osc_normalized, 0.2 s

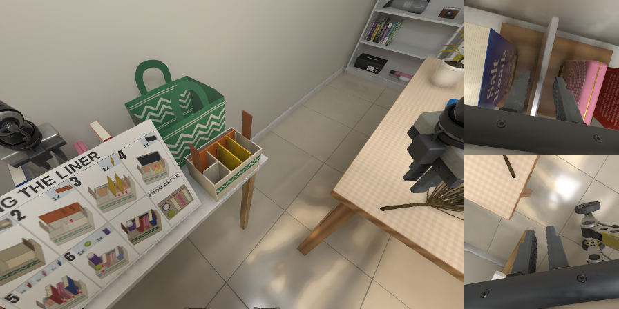R 308 -341 270, -1 -17 -98, -100 5 0, 15. L 456 504 145, 23 25 -94, 73 -69 0, 32. Base. Head 0 50. Camera 117 0 575, 64 0 -77, 0 -100 0

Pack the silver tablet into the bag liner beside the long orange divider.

[0.000, 0.000, 0.000, 0.000, 0.000, 0.000, 0.74, -0.002, 0.000, -0.084, 0.000, 0.000, 0.000, 0.42, 0.000, 0.000, 0.000, 0.000, 0.000]
